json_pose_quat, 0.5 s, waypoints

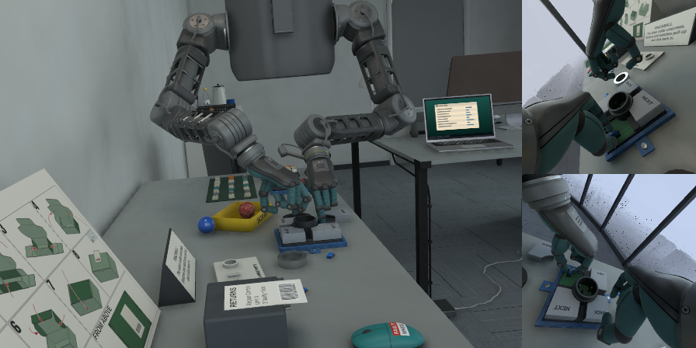R 607 -80 73, 0 0 -100, 39 92 0, 18, tips 17 24 106, 17 70 108, 6 44 74, -10 40 66. L 525 13 35, 8 5 -100, -100 2 -8, 3, tips 15 -34 123, 16 -59 125, 7 -45 64, -10 -42 56. Base. Camera 1637 -174 391, -98 5 -21, 6 99 -8
{"right": {"position": [0.607, -0.080, 0.073], "rotation": [0.002, -0.200, -0.980, 0.001], "gripper": 0.018, "thumb": [0.017, 0.024, 0.106], "index": [0.017, 0.070, 0.108], "middle": [0.006, 0.044, 0.074], "ring": [-0.010, 0.040, 0.066]}, "left": {"position": [0.525, 0.013, 0.035], "rotation": [0.045, -0.700, 0.713, -0.012], "gripper": 0.003, "thumb": [0.015, -0.034, 0.123], "index": [0.016, -0.059, 0.125], "middle": [0.007, -0.045, 0.064], "ring": [-0.010, -0.042, 0.056]}, "base": [0.000, 0.000, 0.000]}

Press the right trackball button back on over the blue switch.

{"left": {"position": [0.524, 0.015, 0.054], "gripper": 0.009, "thumb": [0.015, -0.029, 0.124], "index": [0.015, -0.063, 0.125], "middle": [0.007, -0.043, 0.072], "ring": [-0.010, -0.041, 0.066]}}
